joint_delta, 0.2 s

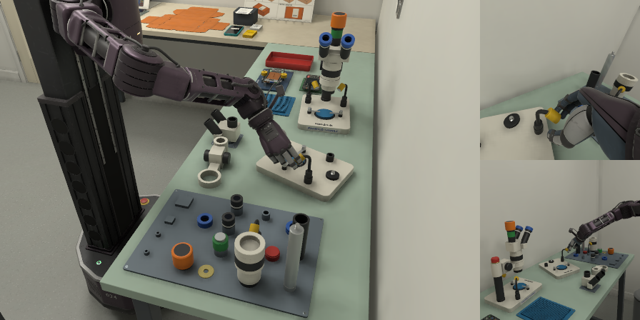R joints 81 37 -107 85 34 -62 144, 642 -185 98, 44 30 -84, 51 -86 -4, 27, tips 13 21 104, 20 62 106, 5 60 104, -9 34 55, -18 33 50. Torso joints 693. Base. Camera 732 -965 651, -23 78 -59, 96 28 0

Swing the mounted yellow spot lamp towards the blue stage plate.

R498497502522494480513477t501515495i499488497m500493498r500500497l501500498 B500500500
